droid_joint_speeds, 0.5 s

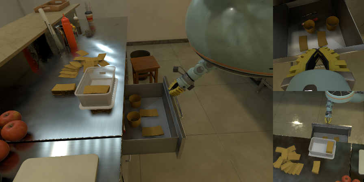R joints -86 -23 -11 35 16 -11 145, 246 116 188, 2 67 -74, 100 -4 0, 0. Torso joints 690. Camera -386 303 725, 77 0 -63, -3 -100 -5

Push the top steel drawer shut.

[-0.50, 0.02, -0.01, -0.26, 0.30, 0.37, -0.07, 1.00, -0.001]
